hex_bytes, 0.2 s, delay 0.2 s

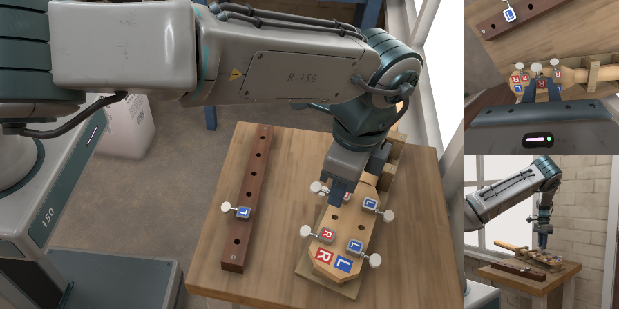R 150 469 353, -1 100 0, 50 0 87, 22. Camera 588, -2 73 68, 100 3 0

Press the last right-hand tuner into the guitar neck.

7FA80480E800800800FFF
